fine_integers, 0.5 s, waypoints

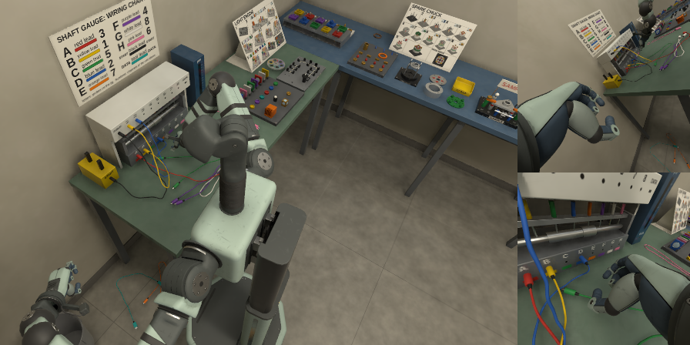R 515 -362 962, 51 25 -82, 36 -93 -7, 14, tips 14 21 91, 14 58 92, 5 37 63, -8 34 55. L 392 302 1100, 4 -41 -91, -67 67 -33, 14, tips 14 -21 90, 14 -58 92, 5 -37 62, -8 -34 56. Base. Camera -157 462 2106, 19 -59 -79, -91 -40 8
51497,-36152,96170,-28077,-4874,-8464,1395,1437,2070,9054,1412,5794,9173,506,3656,6251,-821,3405,5534,39247,30229,109992,10716,-27695,6178,1370,1423,-2108,9032,1408,-5807,9163,461,-3669,6234,-818,-3356,5561,0,0,0

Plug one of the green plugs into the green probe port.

55250,-34618,88814,-27594,-7299,-8651,1383,1444,2077,9054,1412,5776,9174,514,3677,6205,-820,3408,5480,39224,30212,110008,10714,-27690,6184,1329,1426,-2100,9033,1395,-5801,9115,459,-3693,6251,-821,-3332,5559,-2,-1,1
